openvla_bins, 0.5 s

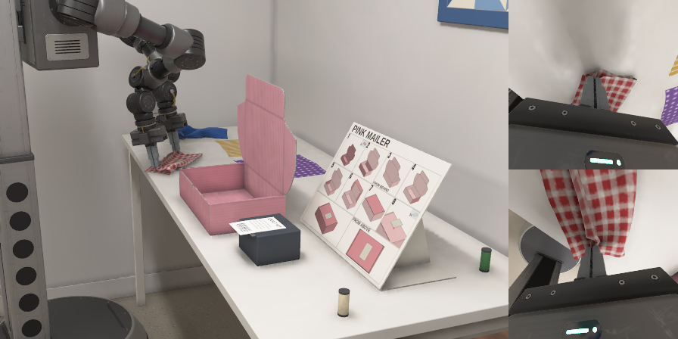R -333 -21 2146, 19 95 24, 95 -12 -27, 2. L -287 -79 2337, 19 95 24, 96 -12 -27, 2. Base. Camera 1412, 1 -96 -29

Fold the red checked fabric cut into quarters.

128 129 128 128 128 128 6 127 129 128 128 129 126 7 128 128 128
